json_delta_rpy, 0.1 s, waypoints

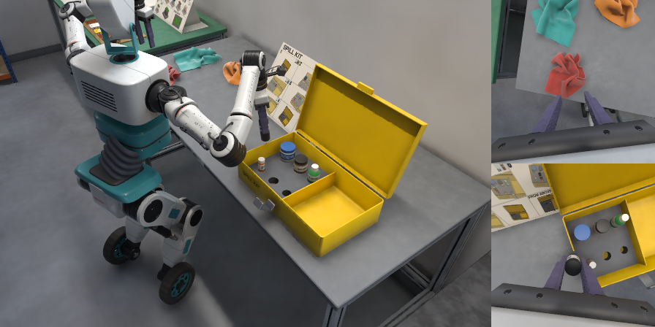R 232 -482 171, 12 -10 -99, -74 -67 -2, 33. L 405 266 229, 9 0 -100, -1 -100 0, 56. Base. Camera -745 -1102 994, 62 44 -65, 58 -82 -1

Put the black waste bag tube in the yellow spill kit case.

{"right": {"position": {"x": -31.5, "y": -36.2, "z": 0.5}, "rotation": {"roll": 0.5, "pitch": 1.1, "yaw": -5.8}, "grip": 0.21}, "left": {"position": {"x": -0.6, "y": 0.2, "z": 0.0}, "rotation": {"roll": 0.4, "pitch": -0.3, "yaw": 0.0}}}
